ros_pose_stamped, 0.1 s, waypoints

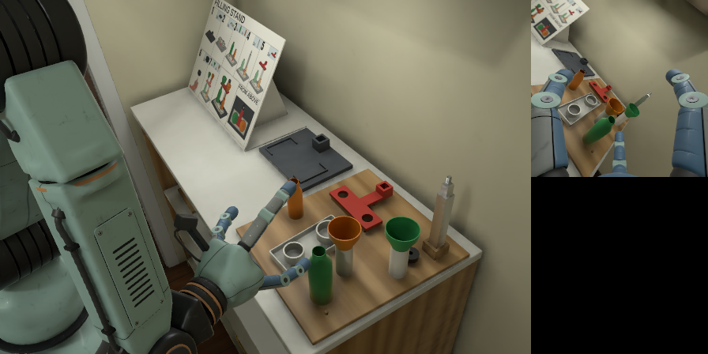R 303 -175 228, 87 47 -10, 48 -86 16, 142, tips 0 -79 147, 68 39 147, -68 39 147. Base. Camera 115 -603 714, 31 70 -65, 87 -48 -11
pose: {position: {x: 0.3032, y: -0.1753, z: 0.2275}, orientation: {x: -0.701, y: -0.238, z: -0.662, w: 0.114}}
gripper: {position: 0.1417}
thumb: {thumb_x: 0.0000, thumb_y: -0.0788, thumb_z: 0.1471}
index: {index_x: 0.0683, index_y: 0.0394, index_z: 0.1471}
middle: {middle_x: -0.0683, middle_y: 0.0394, middle_z: 0.1472}
base: {forward: 0.0000, left: 0.0000, turn_left: 0.000}

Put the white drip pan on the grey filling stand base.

pose: {position: {x: 0.3265, y: -0.1539, z: 0.2175}, orientation: {x: -0.725, y: -0.399, z: -0.561, w: -0.020}}
gripper: {position: 0.1164}
thumb: {thumb_x: 0.0000, thumb_y: -0.0656, thumb_z: 0.1461}
index: {index_x: 0.0566, index_y: 0.0329, index_z: 0.1469}
middle: {middle_x: -0.0567, middle_y: 0.0329, middle_z: 0.1469}
base: {forward: 0.0002, left: 0.0000, turn_left: 0.000}
